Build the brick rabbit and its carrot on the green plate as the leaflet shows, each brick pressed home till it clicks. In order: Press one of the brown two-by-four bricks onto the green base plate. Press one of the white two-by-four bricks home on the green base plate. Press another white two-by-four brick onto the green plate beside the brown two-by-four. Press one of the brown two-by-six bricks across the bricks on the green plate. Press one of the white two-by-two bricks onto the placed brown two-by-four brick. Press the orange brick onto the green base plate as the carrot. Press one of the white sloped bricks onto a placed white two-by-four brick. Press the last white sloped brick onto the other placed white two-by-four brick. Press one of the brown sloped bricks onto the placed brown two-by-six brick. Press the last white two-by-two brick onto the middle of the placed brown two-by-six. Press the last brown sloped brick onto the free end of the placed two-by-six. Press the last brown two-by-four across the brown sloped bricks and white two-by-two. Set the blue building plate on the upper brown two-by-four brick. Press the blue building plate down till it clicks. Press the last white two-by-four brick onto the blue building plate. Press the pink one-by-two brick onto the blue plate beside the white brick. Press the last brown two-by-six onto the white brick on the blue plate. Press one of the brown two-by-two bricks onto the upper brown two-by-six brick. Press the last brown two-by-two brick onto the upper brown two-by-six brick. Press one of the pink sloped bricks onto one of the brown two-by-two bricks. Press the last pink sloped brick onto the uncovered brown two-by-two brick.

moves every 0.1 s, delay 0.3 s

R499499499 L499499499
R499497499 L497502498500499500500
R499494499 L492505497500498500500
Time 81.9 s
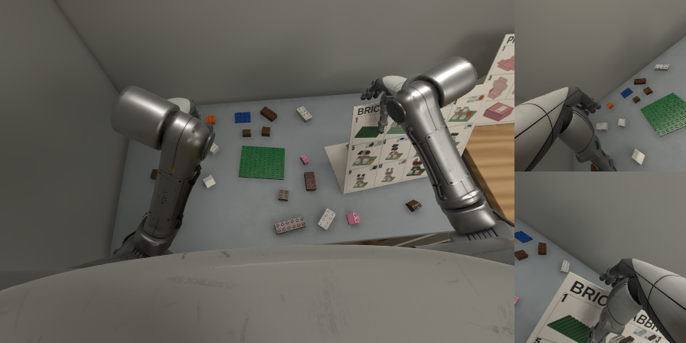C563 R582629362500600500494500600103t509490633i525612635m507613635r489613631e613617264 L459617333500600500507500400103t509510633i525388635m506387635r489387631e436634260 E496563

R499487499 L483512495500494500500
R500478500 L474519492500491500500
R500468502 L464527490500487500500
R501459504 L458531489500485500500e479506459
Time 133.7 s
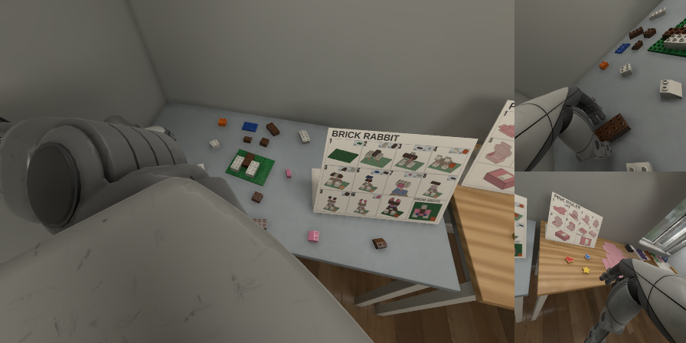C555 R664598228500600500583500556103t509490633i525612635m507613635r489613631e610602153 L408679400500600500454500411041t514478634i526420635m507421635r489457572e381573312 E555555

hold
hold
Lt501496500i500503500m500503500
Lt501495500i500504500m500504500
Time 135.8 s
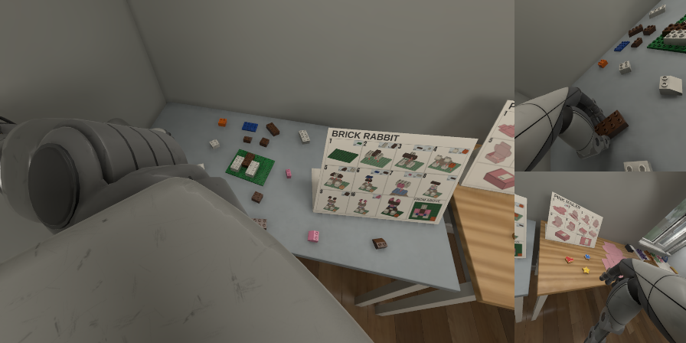C555 R664598228500600500583500556103t509490633i525612635m507613635r489613631e610602153 L408681400500600500454500411025t515469634i524427635m506428635r489456563e382574312 E555555

L502482499t504459481r500498499
L508479497t504459481
L517479496t504459481
L529483494500499499500t504459481
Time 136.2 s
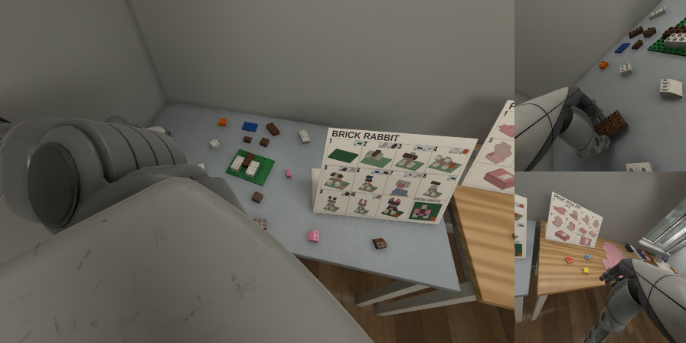C555 R664598228500600500583500556103t509490633i525612635m507613635r489613631e610602153 L409677400500600500454500411025t515469634i524427635m506428635r489454561e380572311 E555555

L542488493t503459481
L550493492500498500500t503459481
L554495491t503459481
L555496491500499500500t503459481
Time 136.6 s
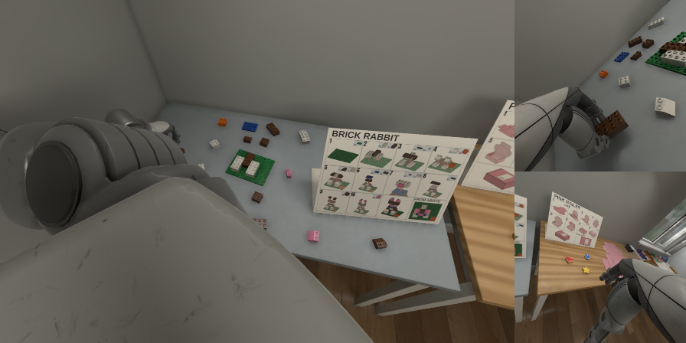C555 R664598228500600500583500556103t509490633i525612635m507613635r489613631e610602153 L417671398500600500455500411025t515469634i524427635m506428635r489453560e379574306 E555555

L556496491500499499500t503459481
L556496491t503459481
L555496491500499500500t503459481
L555496490500499500500t503459481
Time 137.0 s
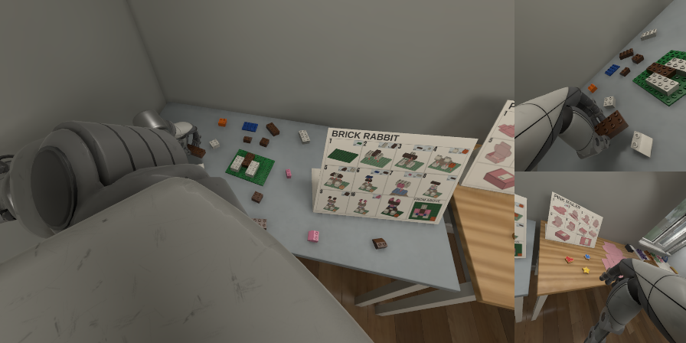C555 R664598228500600500583500556103t509490633i525612635m507613635r489613631e610602153 L442669395500600500457500410025t515469634i524427635m506428635r489453560e386592301 E555555

L555495490t502459481
L555496491500499499500t502459481
L554496491t502459481
L548499492500499500500t502459481
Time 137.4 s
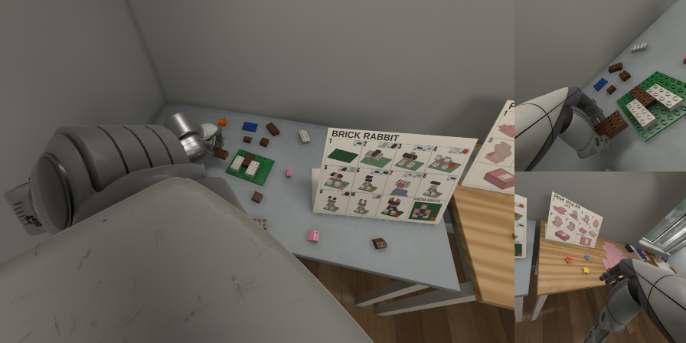C555 R664598228500600500583500556103t509490633i525612635m507613635r489613631e610602153 L462668392500600500459500409025t515469634i524427635m506428635r489453560e393602302 E555555

L539503493500499500500t502459481
L527508495t502459481
L515511497t502459481
L505511498t501459481
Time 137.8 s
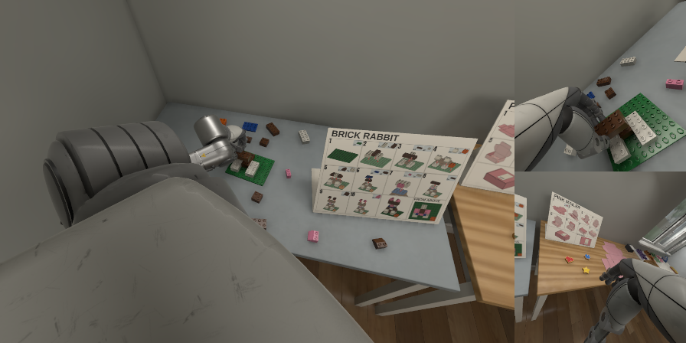C555 R663598228500600500583500556103t509490633i525612635m507613635r489613631e609602153 L484667388500600500460500408025t515469634i524427635m506428635r489453560e408616306 E555555

L501508499t501459481
L499504499t501459481
L499501500t501459481
Lt501459481
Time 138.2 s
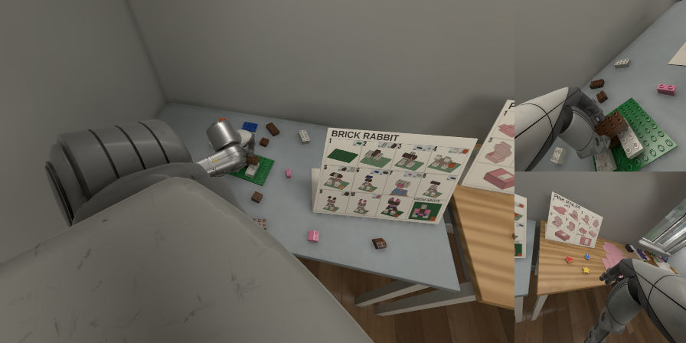C555 R663598228500600500583500556103t509490633i525612635m507613635r489613631e609602152 L488672388500600500460500408025t515469634i524427635m506428635r489453560e412619305 E555555

Lt501459481
Lt501459481
Lt500459481
Lt500459481
Lt500459481
Lt500459481
Lt500459481
Lt500459481
Lt500459481
Lt500459481
Lt499459481
L499500500t499459481
Lt499459481
Lt499459481
L498501498500501499500t499459481
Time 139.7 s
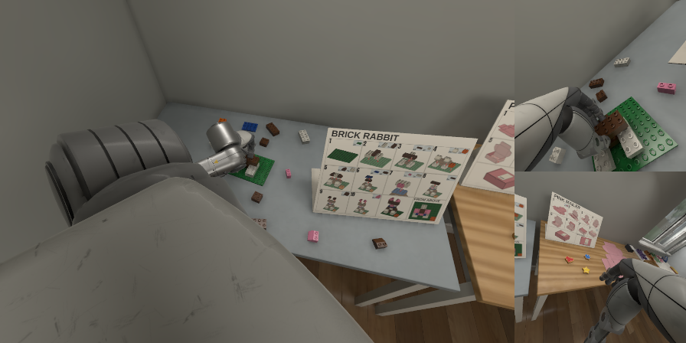C555 R663598228500600500583500556103t509490633i525612635m507613635r489613631e609602153 L488672388500600500460500408025t515469634i524427635m506428635r489453560e412619305 E555555

L498503497501503499500t499459481
L498504498501503499500t499459481
Lt498459481
L499501501t498459481
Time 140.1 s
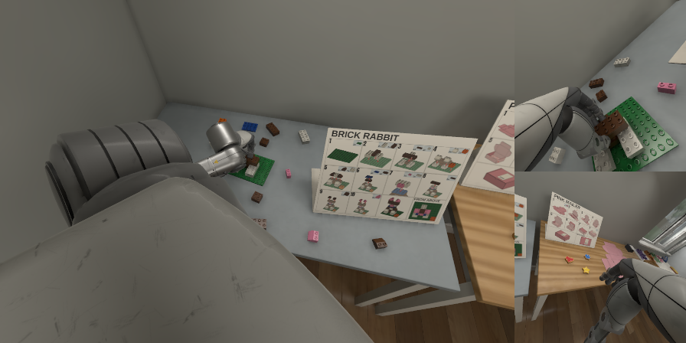C555 R663598228500600500583500556103t509490633i525612635m507613635r489613631e609602152 L488673387501600500459500409025t515469634i524427635m506428635r489453560e411619305 E555555

Lt498459481
L500500500t498459481
L501500498t498459481
L500500497t498459481
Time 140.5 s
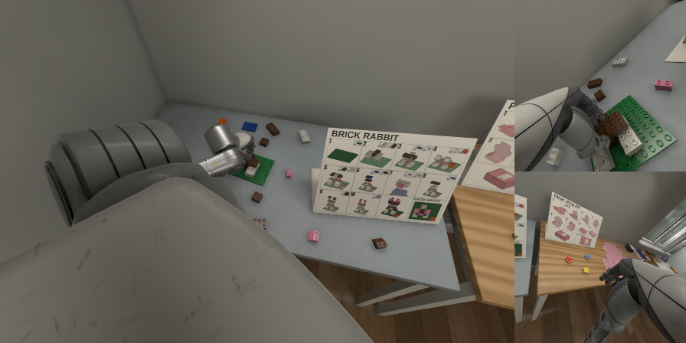C555 R663598228500600500583500556103t509490633i525612635m507613635r489613631e609602153 L488674388502600501457501410025t515469634i524427635m506428635r489453560e411619305 E555555

L499500497t498459481i499523492
L497500499t497459481
L497501501t497459480
L498504501t497459481i496522493
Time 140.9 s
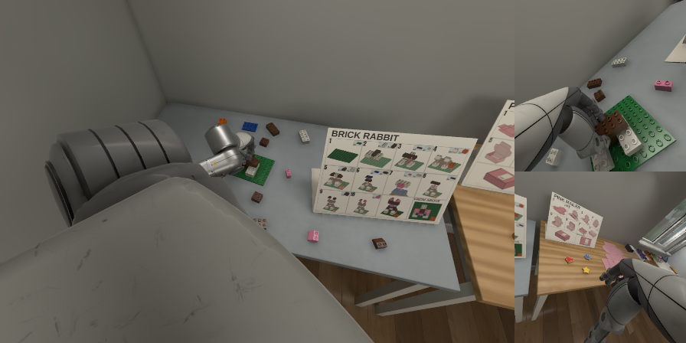C555 R663598228500600500583500556103t509490633i525612635m507613635r489613631e609602153 L488674387502600501457501410025t515469634i525427635m506428635r489453560e411619304 E555555

L500507500t497459481
L501510499t497459481m500521491
L500514499t497459480
L500517499t505457480i497522492m499521491
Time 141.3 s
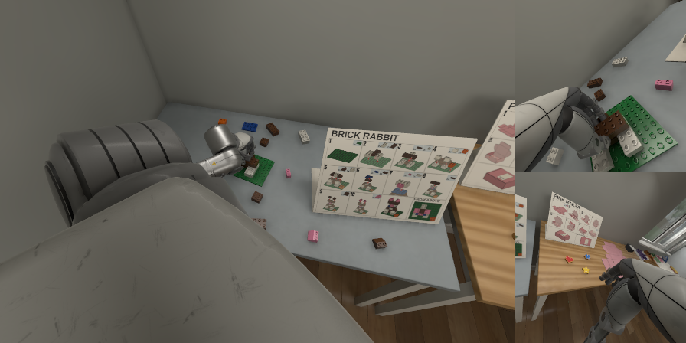C555 R663598228500600500583500556103t509490633i525612635m507613635r489613631e609602153 L488674388502600501457502410025t515469634i526428635m506428635r489453560e411619305 E555555

L500519499t505457480
L500518499t505457480
L499515499t505457480m499520492
L499512499t505457480
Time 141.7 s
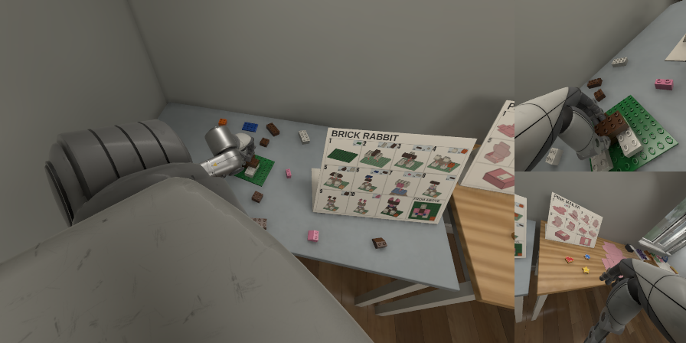C555 R664599228500600500583500556103t509490633i525612635m507613635r489613631e610602154 L488676389502600502457502410025t515470633i526429635m507429634r489453560e413620305 E555555

L499508499t505457480
L499504499t505457480
L499501498t505457480e497497503
L500501498t505457480e498497503
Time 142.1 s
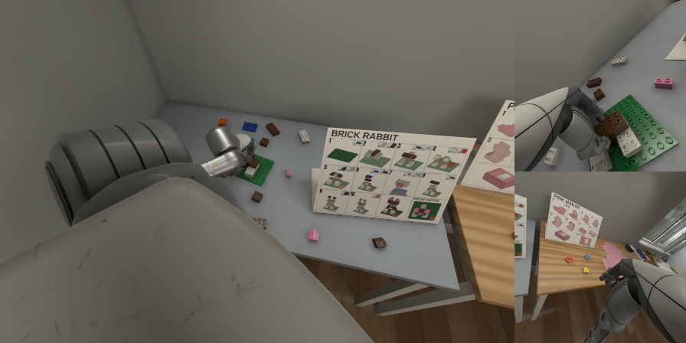C555 R664598228500600500583500556103t509490633i525612635m507613635r489613631e610602154 L488676389502600502457502410025t515470633i525429635m507429634r489453560e413620305 E555555

L500501498t505457480i497521493e499499502
Lt505457480e501500501
Lt505457480
Lt504466487i498516495m499516494
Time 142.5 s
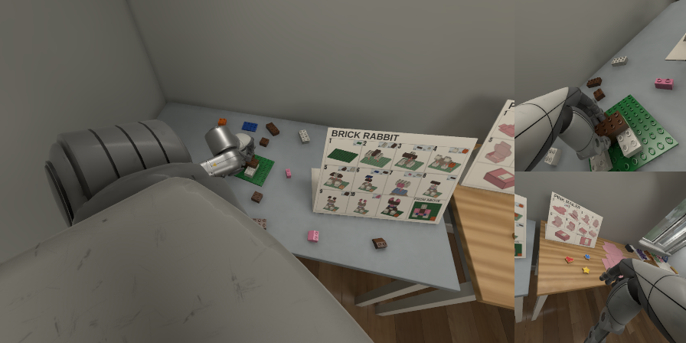C555 R664598228500600500583500556103t509490633i525612635m507613635r489613631e610602153 L488675388502600501458502409025t515470634i525429635m507429634r489453560e411619305 E555555

L499501499t501488497i500506498m499506498
Lt500501500i500499500m500500501
Lm500499500
Li500499500
L500500499t500500499m500499499
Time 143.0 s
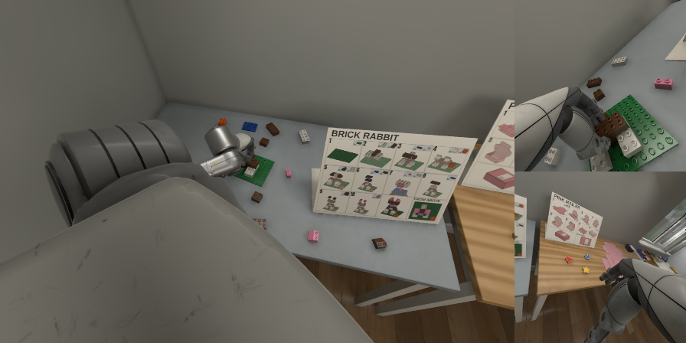C555 R663598228500600500583500556103t509490633i525612635m507613635r489613631e609602153 L488675388502600501458502409026t515471634i525428635m507428634r489453560e411619305 E555555

Lt500502500i500497500m500498500
Lt499507500i500493500m500493500r500501503
Li500492500m500493500r500503507
Lt499504500i500494500m500496500r500503507
L499499500i500499501m500500501r500502506
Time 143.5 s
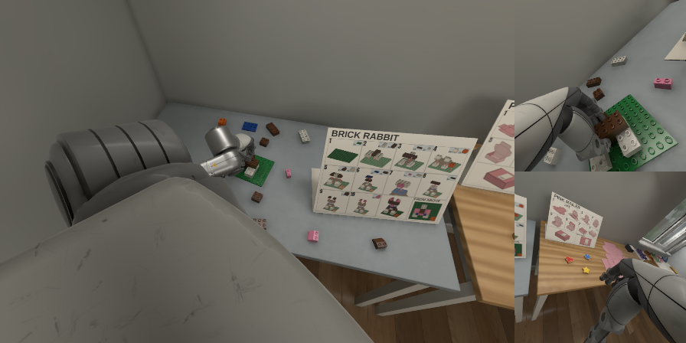C555 R663598228500600500583500556103t509490633i525612635m507613635r489613631e609602153 L488675387502600501458501409031t515473633i525426635m507426634r489453560e411619305 E555555

Lt500500501r500501504
Li500502500r500500503
L499498499t500499500m499500500
hold
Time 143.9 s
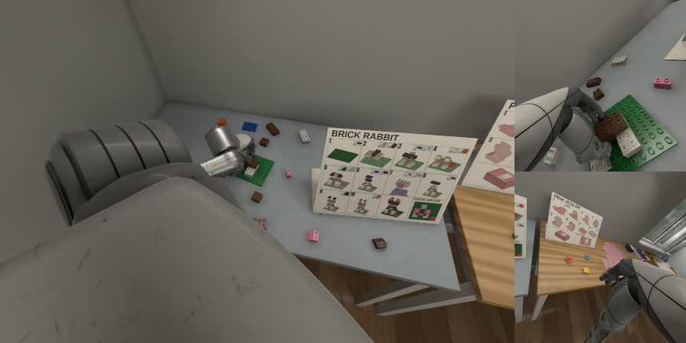C555 R663598228500600500583500556103t509490633i525612635m507613635r489613631e609602153 L488675387502600501457501410044t514479634i525418635m507420635r489456568e411619305 E555555

L500496499
L500492500
L499486500
L498481500500499500500
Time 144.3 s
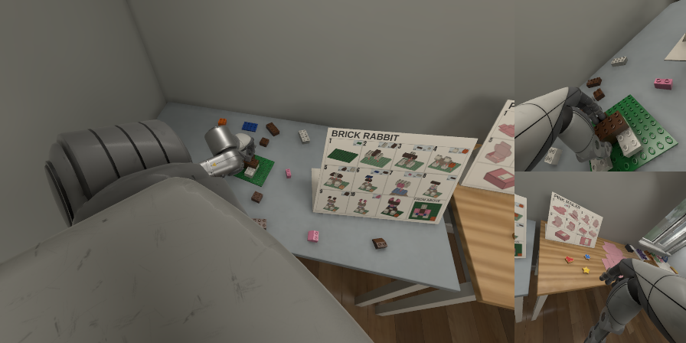C555 R663598228500600500583500556103t509490633i525612635m507613635r489613631e609602153 L488675387502600501457501410042t514478634i525420635m506420635r489456571e411618305 E555555

L495480503500496500500
L491482506500493500500
L486488510500489500500
L482494513500485500500
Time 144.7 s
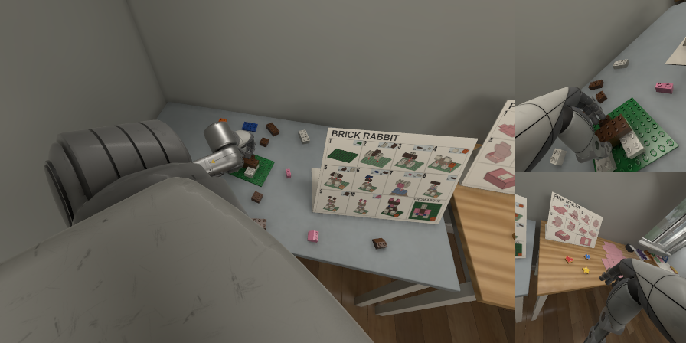C555 R663598228500600500583500556103t509490633i525612635m507613635r489613631e609602153 L488669387502600501458501409042t514478634i525420635m506420635r489456571e409617306 E555555

L479499516500482500500
L478500517500481501500
L478500517500481501500
L477500518500481501500
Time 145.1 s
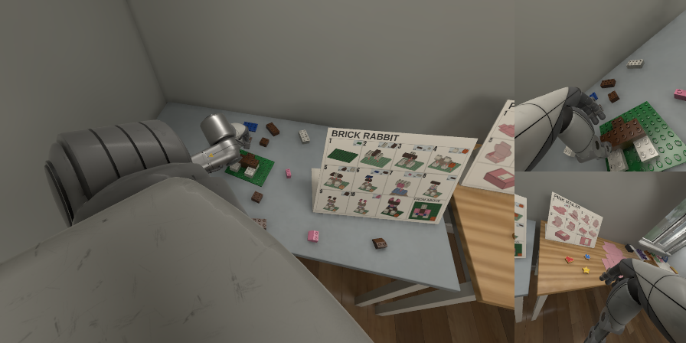C555 R663598228500600500583500556103t509490633i525612635m507613635r489613631e609602153 L482665392502600501475501403042t514478634i525420635m506420635r489456571e411619305 E555555

L477501518500481501500
L478501517500481501500
L477500517500481501500
L477500517500481501500e514505510
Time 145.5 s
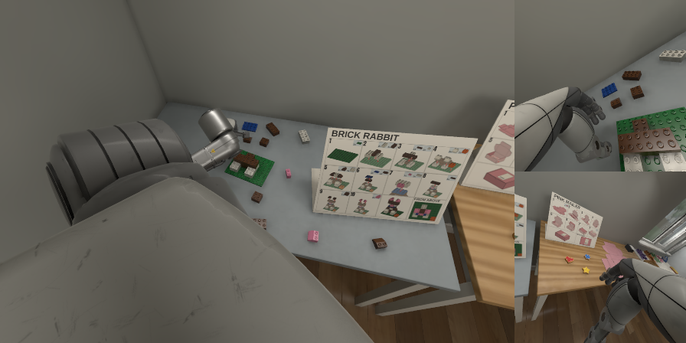C555 R663598228500600500583500556103t509490633i525612635m507613635r489613631e609602153 L474665399501600500498500400042t514478634i525420635m506420635r489456571e415622305 E555555

L477500518500480501500e514504512
L478501518500481501500
L480503516501482501500
L482506514501484501500
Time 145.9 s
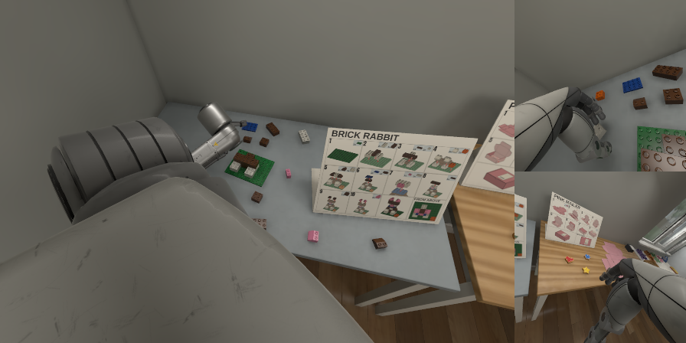C555 R663598228500600500583500556103t509490633i525612635m507613635r489613631e609602153 L464666406501600500525500403042t514478634i525420635m506420635r489456571e421624307 E555555

L486510510500488501500
L491513507500493500500
L495513503
L498510500
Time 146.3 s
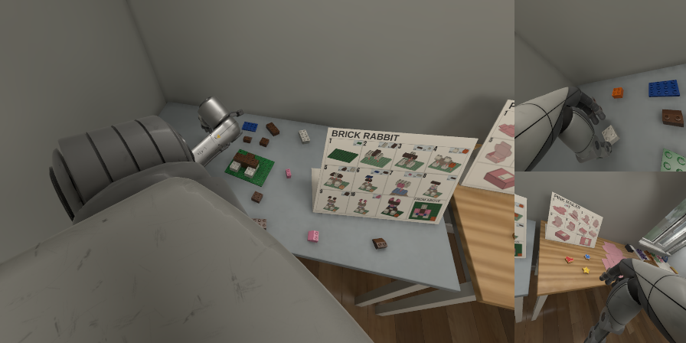C555 R663598228500600500583500556103t509490633i525612635m507613635r489613631e609602152 L455668413500600500551500414042t514478634i525420635m506420635r489456571e428626312 E555555

hold
L500501499
hold
hold
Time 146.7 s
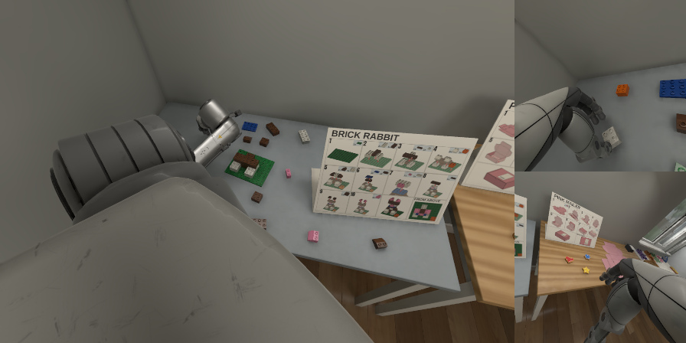C555 R663598228500600500583500556103t509490633i525612635m507613635r489613631e609602152 L454673414500600500554500416042t514478634i525420635m506420635r489456571e430627312 E555555

hold
L500502499500499500500
L500506499
L500510499
L499512499
L499511500
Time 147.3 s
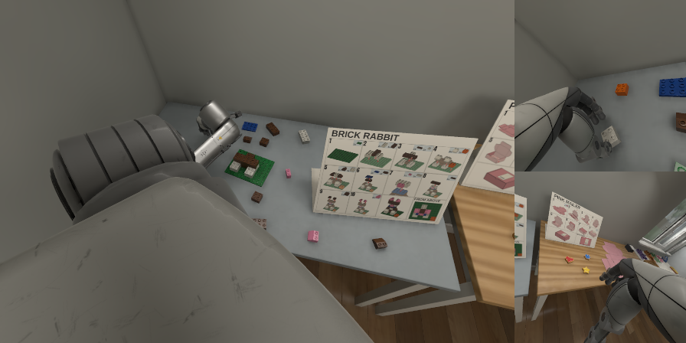C555 R663598228500600500583500556103t509490633i525612635m507613635r489613631e609602152 L454674414500600500555500416042t514478634i525420635m506420635r489456571e430627312 E555555

L499510500
L500507499
L500505499
hold
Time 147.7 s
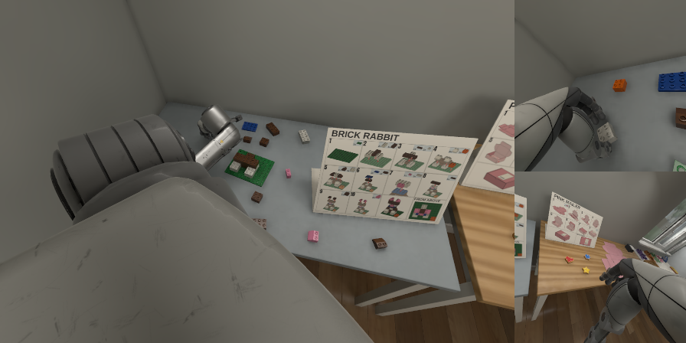C555 R663598228500600500583500556103t509490633i525612635m507613635r489613631e609602152 L454679414500600500555500416042t514478634i525420635m506420635r489456571e431628312 E555555

hold
hold
Lt500497500i500503500m500503500
Lt501496500i500505500m500505500
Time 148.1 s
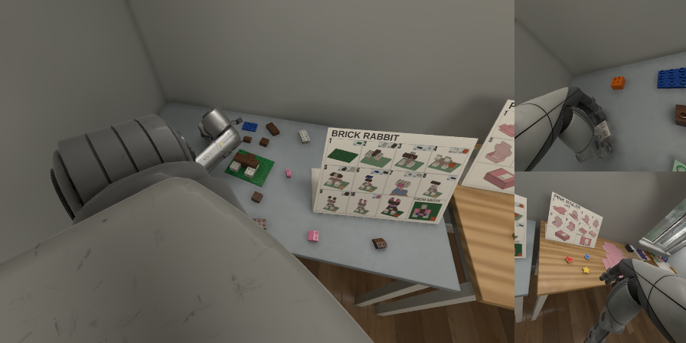C555 R663598228500600500583500556103t509490633i525612635m507613635r489613631e609602152 L454681414500600500555500416042t514478634i525420635m506420635r489456571e432628311 E555555

L499500499
Lt501496500i500505500m500505500
Li500505500m500505500
Lt500497500i500505500m500505500
Lt500501500i500502500m501500500
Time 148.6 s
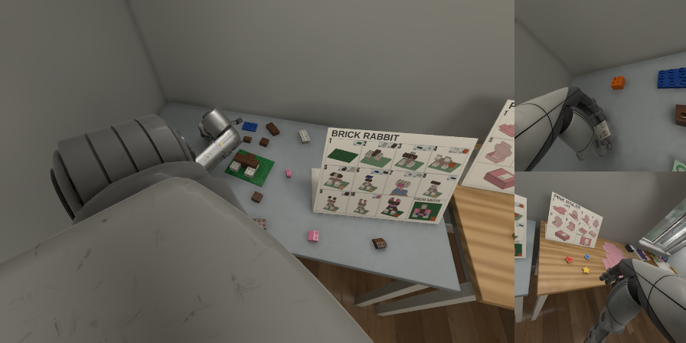C555 R663598228500600500583500556103t509490633i525612635m507613635r489613631e609602152 L454681414500600500555500416033t514474634i525425635m506425635r489456571e432628311 E555555

Lt501484496i499507498m500507497r500500499
Lt504467488i498514495m499515493r500500497
Lt505456480i497521492m499521490
Lt505458481r500500497
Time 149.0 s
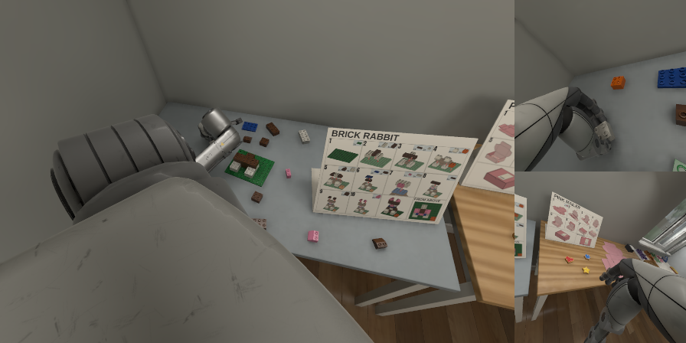C555 R663598228500600500583500556103t509490633i525612635m507613635r489613631e609602152 L454681414500600500555500416029t515474634i526429636m507428635r489456571e432628311 E555555

Lt505458481i497522492m499522490r500500497
Lt505459481r500500497
Lt505458481r500499497
Lt505458481r500499497
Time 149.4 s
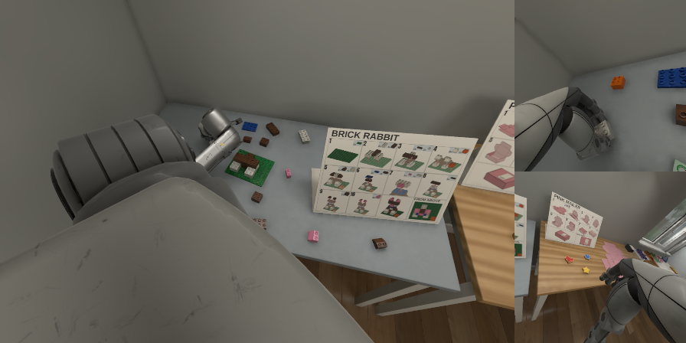C555 R663598228500600500583500556103t509490633i525612635m507613635r489613631e609602152 L454681414500600500555500416025t515470633i525429635m507429635r489456567e432628311 E555555

Lt505458481r500499497
L500498500t505458481r500499497
L500495500t505458481e497498503
L501490499t505458481r500499499
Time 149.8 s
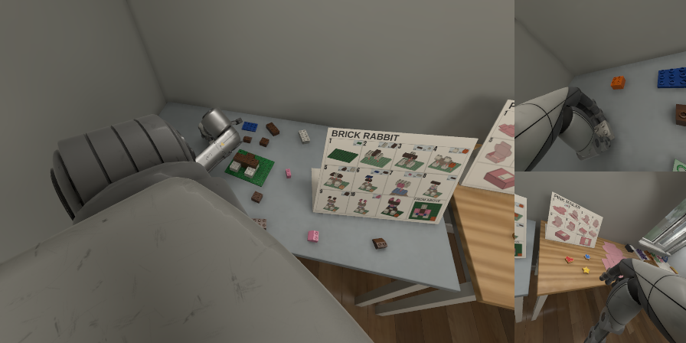C555 R663598228500600500583500556103t509490633i525612635m507613635r489613631e609602152 L454681414500600500555500416025t515470633i524429635m507429635r489455563e432628311 E555555

L504485497500498500500t504458481r500499499
L511481494500495500500t504458481m499521491
L521479489500491500500t504458481
L530479485500488500500t504458481
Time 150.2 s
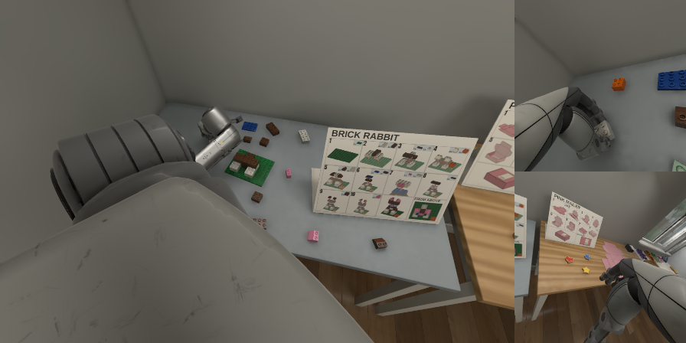C555 R663598228500600500583500556103t509490633i525612635m507613635r489613631e610601152 L455677414500600500555500417025t515470633i524429635m507429635r489454560e431628312 E555555

L537480482500485501500t504458481m499521490
L541481481500482501500t504458481
L544481480499481500500t504458481e546508507
L543482480499482500500t504458481
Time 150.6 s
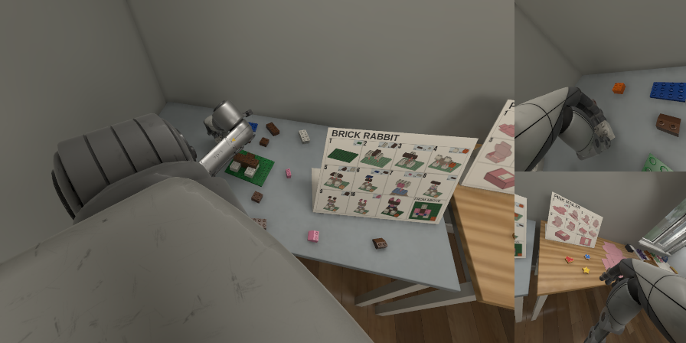C555 R663598228500600500583500556103t509490633i525612635m507613635r489613631e610601153 L465669409500600501568500427025t515470633i524429635m506429635r489454560e441631312 E555555

L541483480499483500500t504458481
L537488482499485500500t504458481i499522492
L530495486499487500500t503458481e544503498
L520506490500491500500t503458481e536503494
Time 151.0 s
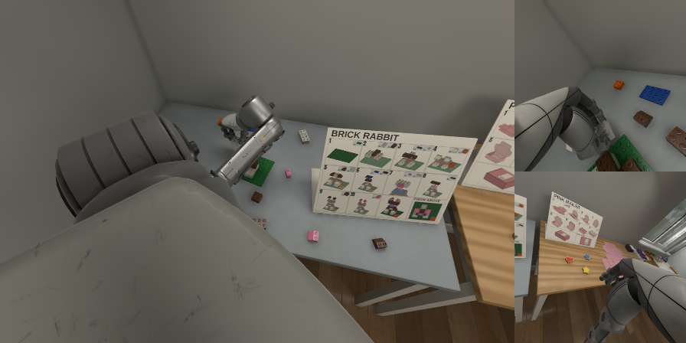C555 R663598228500600500583500556103t509490633i525612635m507613635r489613631e609602152 L480663402500600501582500443025t515470633i524429635m506429635r489454560e454634314 E555555

L510516494500495500500t503458481
L503521497t503458481
L499521499t503458481
L499518500t503458481
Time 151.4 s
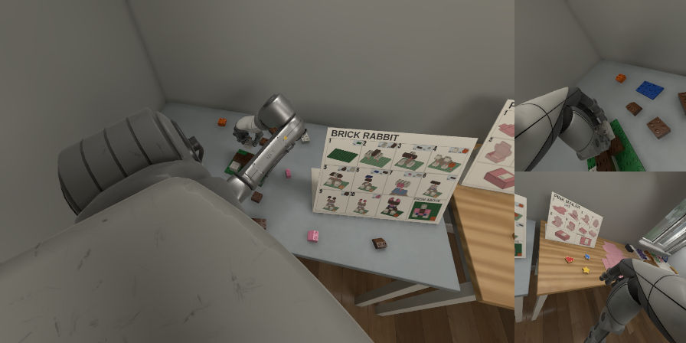C555 R663598228500600500583500556103t509490633i525612635m507613635r489613631e609601152 L491664397500600500591500458025t515470633i526429635m507429635r489454560e472635312 E555555

L499512500t503458481
L500506500500500500500t503458481
L499502499t503458481
Lt503458481
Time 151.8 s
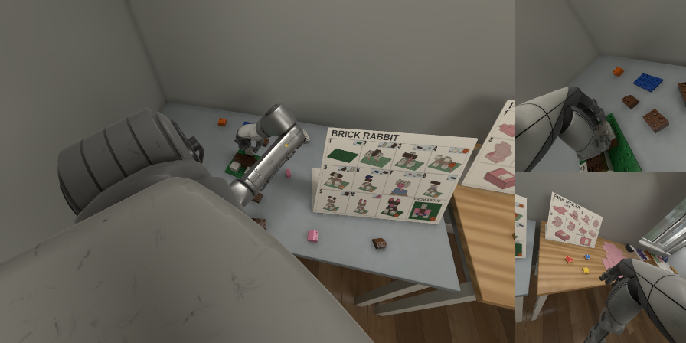C555 R663598228500600500583500556103t509490633i525612635m507613635r489613631e609602152 L492671397500600500591500458025t515470633i526429635m507429635r489454560e472636311 E555555

Lt503458481
Lt503458481
Lt503458481
Lt503458481
Lt503458481
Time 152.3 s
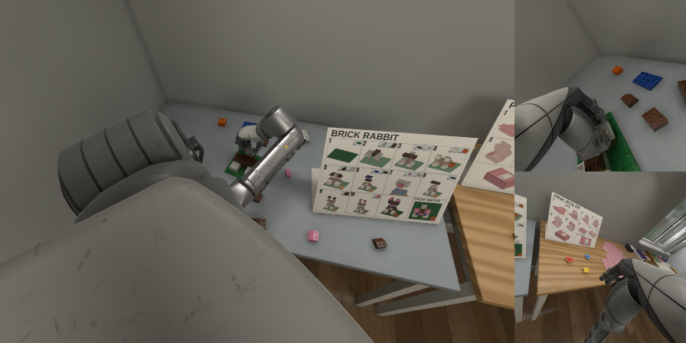C555 R663598228500600500583500556103t509490633i525612635m507613635r489613631e609602152 L492672397500600500591500458025t515470633i526429635m507429635r489454560e472636310 E555555

Lt503458481
L499500499t503458481
L498501497t503458481
L497502496500499500500t503458481
L497502495t503458481
L498502496500499501500t503458481
L498502498t503458481
Lt503458481
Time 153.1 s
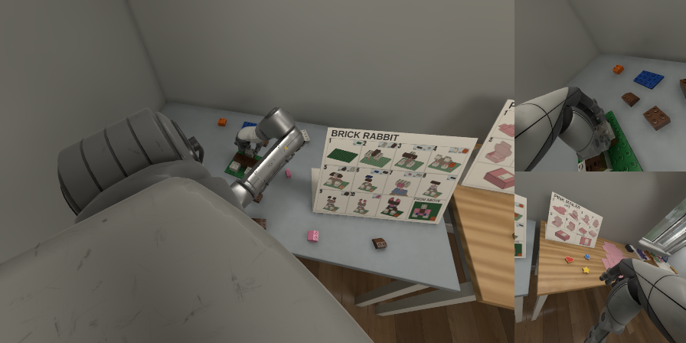C555 R663598228500600500583500556103t509490633i525612635m507613635r489613631e609602152 L491673395500600500591500459025t515470633i526429635m507429635r489454560e472636309 E555555

L498501500t503458481
Lt503458481
L499500501t503458481
L501500501t503458481
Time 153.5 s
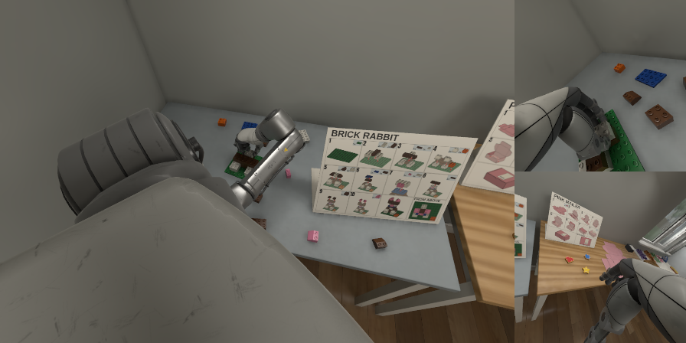C555 R663598228500600500583500556103t509490633i525612635m507613635r489613631e609602152 L491674395499600500591501459025t515470633i526429635m507429635r489454560e472637309 E555555

L502499499t503458481
Lt503458481
L499500498t503458481
L498502499t503458481
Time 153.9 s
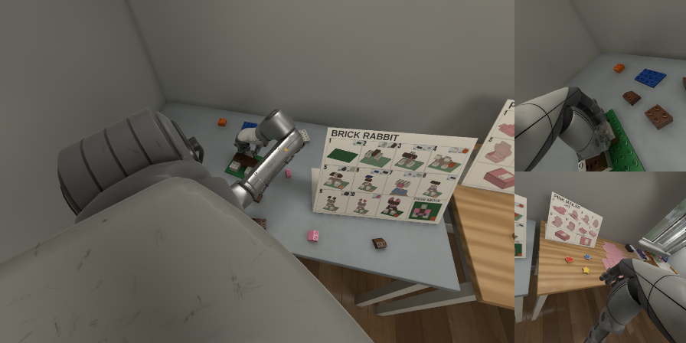C555 R663598228500600500583500556103t509490633i525612635m507613635r489613631e609602152 L491674395499600500591501459025t515470633i526429635m507429635r489454560e472637309 E555555

L498504499t503458481
L498506500t503458481
L498509500t503458481
L498509500t504458481
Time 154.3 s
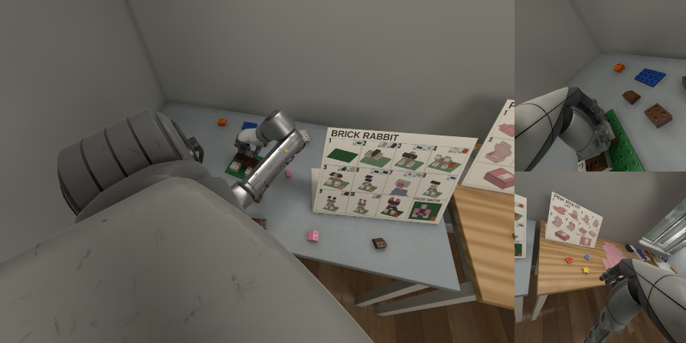C555 R663598228500600500583500556103t509490633i525612635m507613635r489613631e609602153 L491674395499600500591501459025t515471633i526429635m507429635r489454560e472637309 E555555

Lt504458481m499521491
Lt504458481
L499505500t504458481
L499504500t504458481
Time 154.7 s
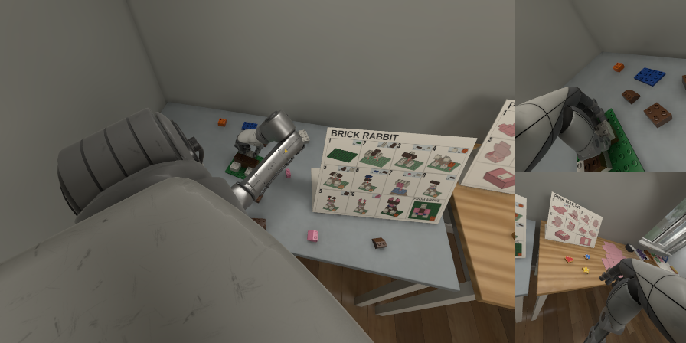C555 R663598228500600500583500556103t509490633i525612635m507613635r489613631e609602153 L491675396499600501591501459025t515471633i526430635m507429635r489454560e472637309 E555555

L498502500t504458481
Lt504458481
L498502500t504458481
Lt504458481
Lt504458481
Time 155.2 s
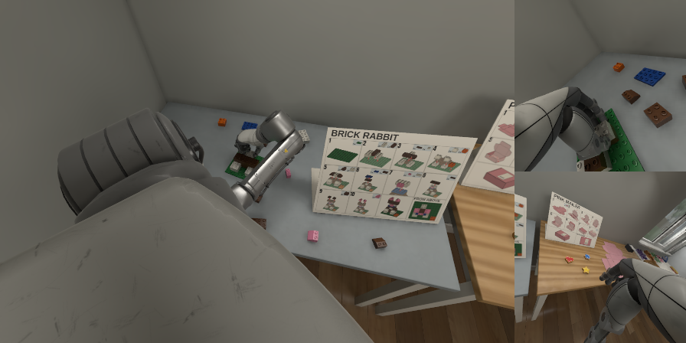C555 R663598228500600500583500556103t509490633i525612635m507613635r489613631e609602153 L491675395499600500591501459025t515471634i526430635m507429635r489454560e472637309 E555555

Lt504458481
Lt501477493i498511497m500511496
L499501500t500501500i500501500m500501500
Li500499500m500499500
hold
R499499500 Lt500499500i500499500m500499500
Lt500500499i500499500m500499500
Lt499504500i500495500m500495500r500500501
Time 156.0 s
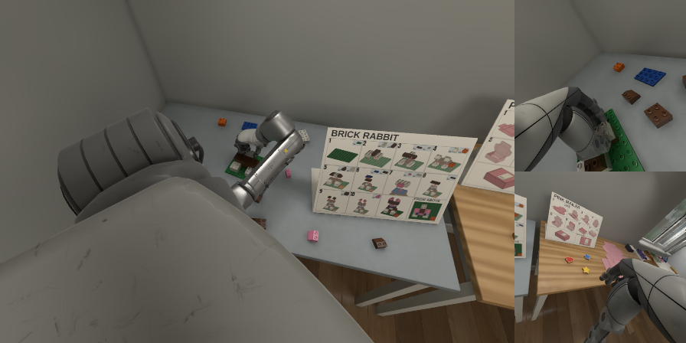C555 R663598228500600500583500556103t509490633i525612635m507613635r489613631e609602153 L491675395499600500591501459029t515473634i526429635m507428635r489454560e472637308 E555555

Lt499507500i500492500m500493500r500502505
Lt499505500i499494500r500503507
Lt500502500r500502507
Lt500499500r500501506
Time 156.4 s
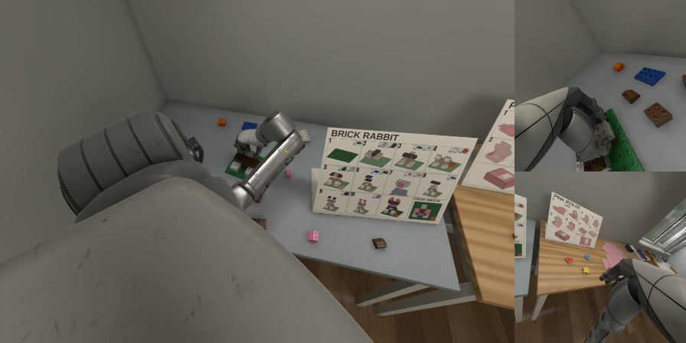C555 R663598228500600500583500556103t509490633i525612635m507613635r489613631e609601152 L491675395499600500591501459035t514476634i526425635m507424635r489454561e472637308 E555555

L499499499
L499498499
Lr500500501
L499497500
